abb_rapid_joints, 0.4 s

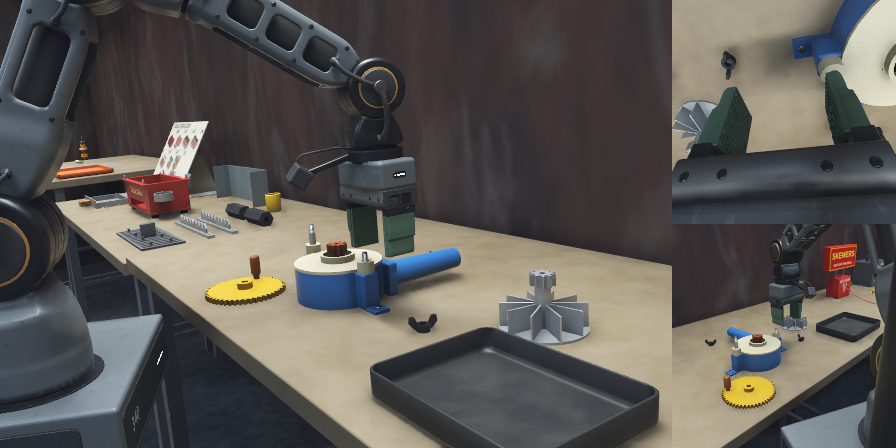R joints -6 18 106 0 57 -18, 489 43 101, 0 0 -100, -40 91 0, 66. Torso joints 412. Base. Camera 353 -709 279, 10 98 -20, 99 -12 -8
MoveAbsJ [-5.8,17.6,105.7,-0.3,56.5,-17.9], vmax, fine, tool0;
g_MoveTo 66.1;
Set_torso [412.5];
Set_base [0.0,0.0,0.0];

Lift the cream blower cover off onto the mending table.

MoveAbsJ [-18.6,13.7,110.6,0.0,55.7,-5.2], vmax, fine, tool0;
Set_base [0.1,0.0,0.0];
